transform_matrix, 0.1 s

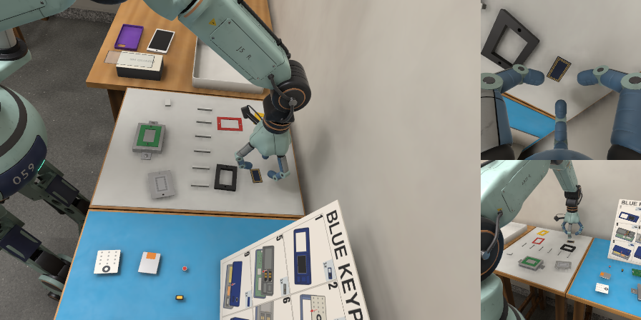R 572 187 39, 0 0 -100, 90 45 0, 48, tips 0 -32 133, 28 16 133, -28 16 132. Base. Camera 563 -304 638, -6 63 -77, 95 27 15
matrix: -0.445 0.895 -0.003 0.572 0.895 0.445 -0.005 0.187 -0.003 -0.005 -1.000 0.039; gripper: 0.048; thumb: 0.000 -0.032 0.133; index: 0.028 0.016 0.133; middle: -0.028 0.016 0.132
base: 0.000 0.000 0.000

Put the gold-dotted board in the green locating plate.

matrix: -0.444 0.896 0.004 0.574 0.896 0.444 -0.008 0.188 -0.008 0.000 -1.000 0.031; index: 0.027 0.015 0.132; middle: -0.028 0.015 0.132
